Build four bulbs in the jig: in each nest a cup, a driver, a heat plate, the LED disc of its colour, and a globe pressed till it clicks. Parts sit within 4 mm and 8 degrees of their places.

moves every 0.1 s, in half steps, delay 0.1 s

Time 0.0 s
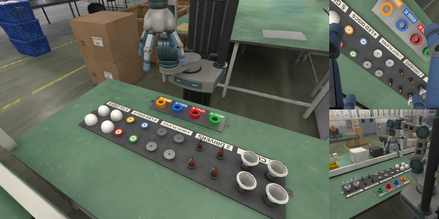C541 R493558394500600500585500447161t500407658i593500658m500593658r407500658e502509464

hold
B500500503
B500500509
B500500519
B500500529
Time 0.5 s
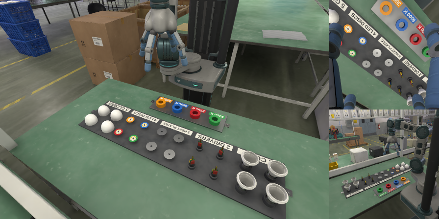C541 R494558393500600500586500449161t500407658i593500658m500593658r407500658e503509464

R502500499 B500500538
B500500546
B500500553
B500500559
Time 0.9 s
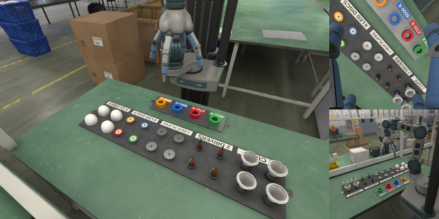C541 R510558387500600500592500462161t500407658i593500658m500593658r407500658e508509458

B500500564
R503500500 B500500569
B500500574
B500500577
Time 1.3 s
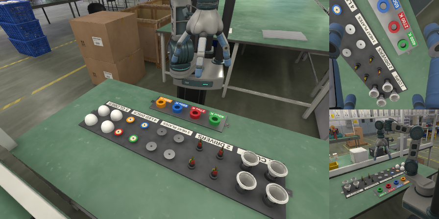C541 R531558384500600500598500479161t500407658i593500658m500593658r407500658e515509453

B500500579
B500500579
B500500579
B500500578
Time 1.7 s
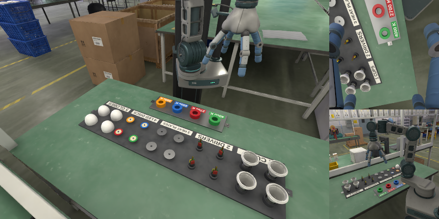C541 R563558385500600500600500507161t500407658i593500658m500593658r407500658e529509447

B500500575
B500500571
B500500566
B500500561
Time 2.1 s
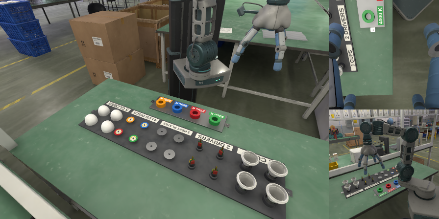C541 R585558391500600500596500526161t500407658i593500658m500593658r407500658e538509446

B500500555
B500500547
R499500498 B500500539
B500500530
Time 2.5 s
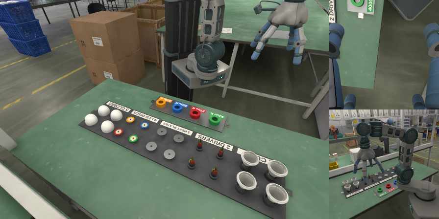C541 R602558400500600500590500543161t500407658i593500658m500593658r407500658e549509446

B500500522
R497500500 B500500512
B502500504
B513500500
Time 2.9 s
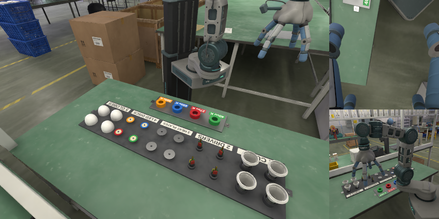C541 R606558403500600500588500547161t500407658i593500658m500593658r407500658e551509446

B527500499
B537500499
B535500500
B524500500
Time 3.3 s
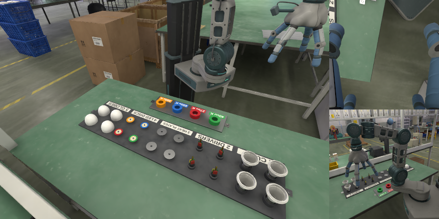C541 R612558391500600500588500547161t500407658i593500658m500593658r407500658e556509437

B509500498
B500500488
B499500472
R498500497 B500500456
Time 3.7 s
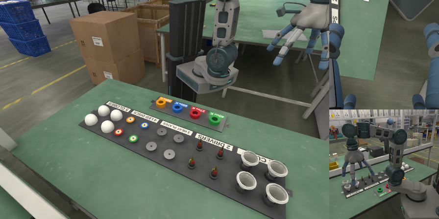C541 R612558387500600500589500545161t500407658i593500658m500593658r407500658e558509432

B500500445
R497498500 B500500437
B500500433
B500500433
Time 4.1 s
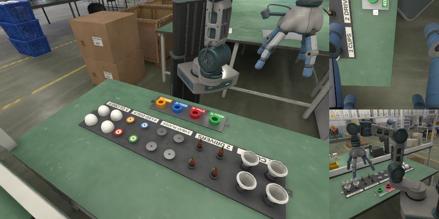C541 R594558377500600500596500528161t500407658i593500658m500593658r407500658e550509431

B500500436
B500500444
B500500455
B500500469
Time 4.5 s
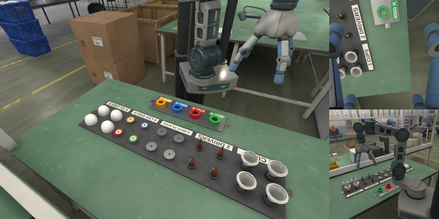C541 R573558371500600500600500510161t500407658i593500658m500593658r407500658e539509432

B500500484
R503500500
hold
hold
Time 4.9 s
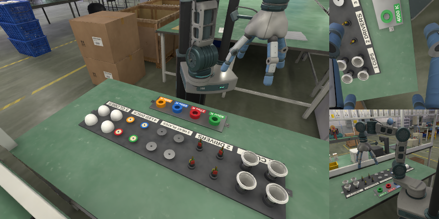C541 R568558370500600500600500505161t500407658i593500658m500593658r407500658e536509433

hold
Rt500501500i499500500m500499500r501500500
R501506494500502500500t500512500i488500500m500488500r512500500
R500512490500504500500
R500520483500508500500t500511499i489500499m500489499r511500499
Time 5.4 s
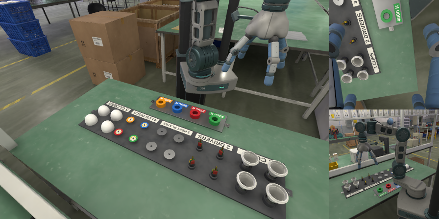C541 R569559369500600500600500505154t500414658i587500658m500587658r413500658e537509432

R501526477500512500500t500511499i490500499m500490499r510500499
R501532470500516500500t500512500i489500500m500489500r511500500
R500538466500518500500t500513500i488500500m500488500r512500500
R500540463500522500500t500513500i488500500m500488500r512500500
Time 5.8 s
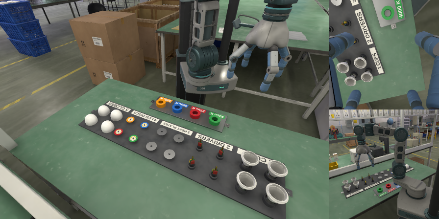C541 R569564365500600500600500497129t500427657i575500657m500575657r425500657e538509429

R501540464500524500500t500512500i488500500m500488500r512500500
R501540464499528498500t500512500i488500500m500488500r512500500
R500540463497530500500t500512500i488500500m500488500r512500500
R500538463498532501500t500505500i488500500m500488500r512500500
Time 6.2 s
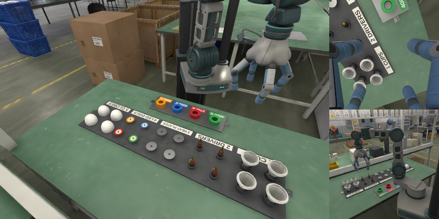C541 R569573357500600501598500479099t500443657i561500658m500561658r439500658e541509423

R502538462500532500500t500505500i495500500m500495500r505500500
R502540462500534500500i495500500m500495500r505500500
R500540463497534500500t500510498i486500497m500486497r514500497
R500540463497534500500t500501500i497500500m500497500r503500500
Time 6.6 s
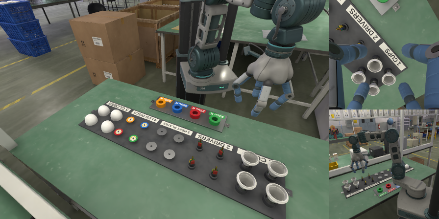C541 R569581349500600501590500456082t500451657i551500658m500551658r449500658e545510416

R500540463500536500500
R502540462500536500500t500496501
R502540462498534501500
R500540466498534501500
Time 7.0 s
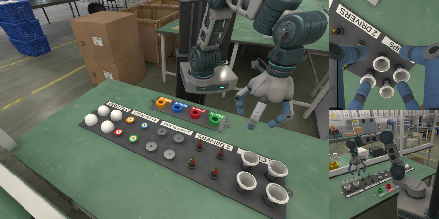C541 R570591340500600501573500432077t500452657i548500658m500548658r452500658e549512406

R500540466499532498500
R501542464499532498500
R501542467500530500500
R502546472498528501500
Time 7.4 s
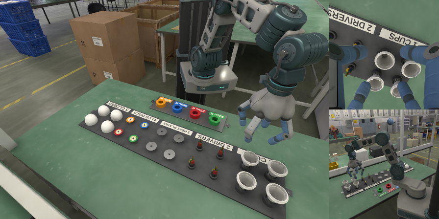C541 R570599333500600500557500418077t500452657i548500658m500548658r452500658e551515400

R501546474497526500500
R499546481500524500500
R499546486500520500500
R500540490498516501500
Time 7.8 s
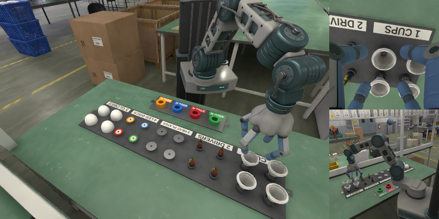C541 R570609328500600501539501408077t500452657i548500658m500548658r452500658e553518393

R501532494497512500500
R502524499499510498500
R500518500500506500500
hold
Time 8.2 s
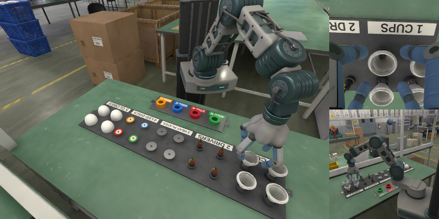C541 R570616326500600500530500405077t500452657i548500658m500548658r452500658e554521390

hold
hold
hold
R497514500t500505500i495500500m500495500r505500500
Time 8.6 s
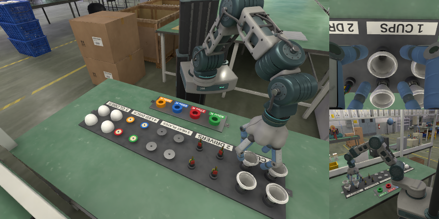C541 R570617326500600500529500404077t500452657i548500658m500548658r452500658e554521389

R494528499
R493530500t500505500i495500500m500495500r505500500
R496522501t500505500i495500500m500495500r505500500
R498512501t500505500i495500500m500495500r505500500
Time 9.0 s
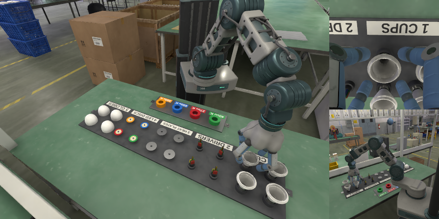C541 R569623326500600500529500404066t500458657i542500658m500542658r458500658e554522387

Rt500505500i495500500m500495500r505500500
Rt500505500i495500500m500495500r505500500
Rt500505500i495500500m500495500r505500500
Rt500505500i495500500m500495500r505500500
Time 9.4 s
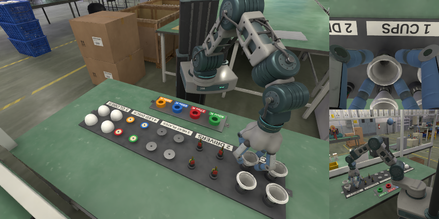C541 R569623326500600500529500404055t500464658i537500658m500537658r463500658e554522387

Rt500502499i497500499m500497499r503500499
Rt500505498i491500497m500491497r508500497
Rt500509497i486500495m500485495r514500495
Rt500510496i484500494m500484494r516500494
hold
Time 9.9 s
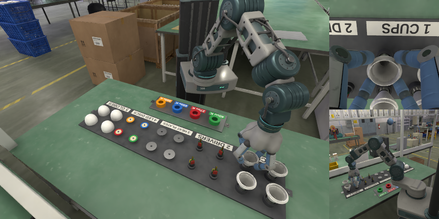C541 R569623326500600500529500404051t500466657i535500657m500535657r465500657e554522387

Rt500509497
hold
R500498500
R500482500
R498464501
R493448510
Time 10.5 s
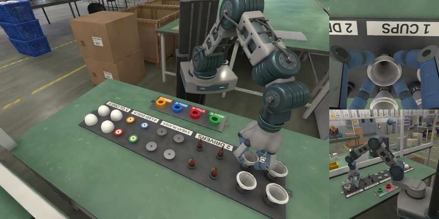C541 R569621326500600500529500404050t500466657i535500657m500535657r465500657e554521389

R482440523
R461448545
R441462569
R429474583
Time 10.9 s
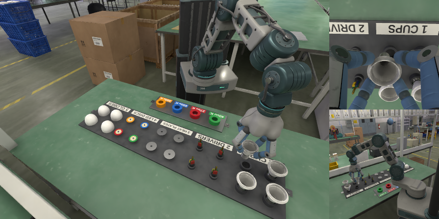C541 R565611331500600500529500404050t500466657i535500657m500535657r465500657e551516396

R427482587
R427490587
R427492590
R425494591e453490586
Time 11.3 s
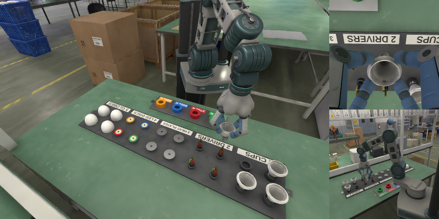C541 R550606349500600499529499404050t500466657i535500657m500535657r465500657e541510414

R426496588
R426498588
R426498588
R426498588
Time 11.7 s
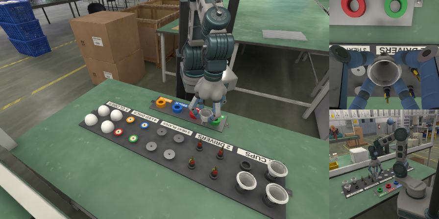C541 R534606368500600499529499404050t500466657i535500657m500535657r465500657e532509434

R426500588
R427502590503502500500
R426504588e471512583
R426504588e445506581
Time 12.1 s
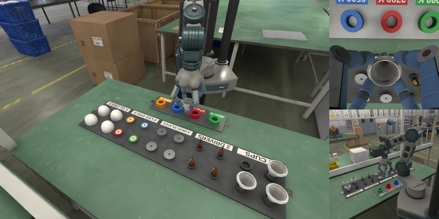C541 R518606387500600499529499404050t500466657i535500657m500535657r465500657e528511453

R426506588e438498579
R428510589e452494574
R429514586e471494565
R429522583e483492552
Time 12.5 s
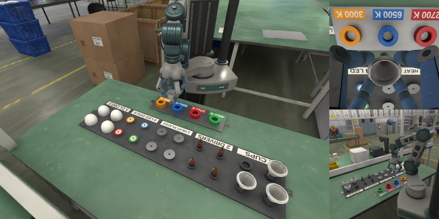C541 R500608408500600500528500404050t500466657i535500657m500535657r465500657e516511473

R436532576e486488535
R457538553e483488510
R478538528e483492493
R491526509
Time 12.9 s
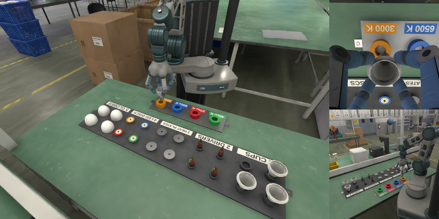C541 R489613421500600500528500404050t500466657i535500657m500535657r465500657e513510477

hold
hold
hold
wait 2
R503504500
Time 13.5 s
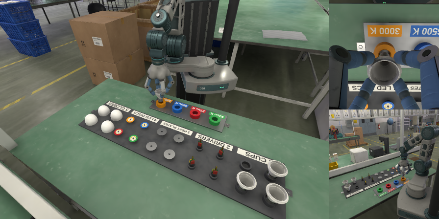C541 R488617422500600500528500404050t500466657i535500657m500535657r465500657e512509476

R503508500
R501510502
R500510500
R500510500
